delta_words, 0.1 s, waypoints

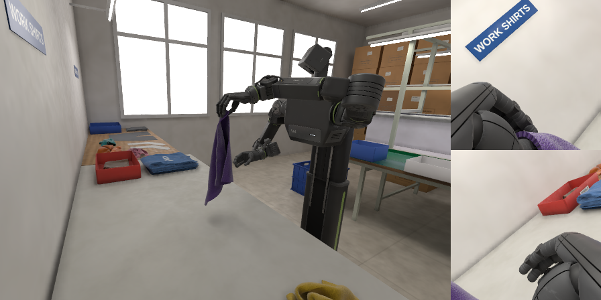R 83 313 1006, -48 34 -81, -86 0 51, 40, tips 12 13 105, 18 66 106, 3 65 105, -11 66 102, -24 68 92. L -10 70 802, -49 87 -10, 85 50 18, 0, tips 14 -35 103, 17 -47 105, 3 -48 104, -10 -43 102, -23 -45 92. Base. Camera 514, 1 24 97, 100 -3 0

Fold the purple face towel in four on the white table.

R right 0t500500500i500500500r500500500l500500500 L right 0 ccw 1 close 1t501485493i500508497m500503499r500499500l500500500 B500500500
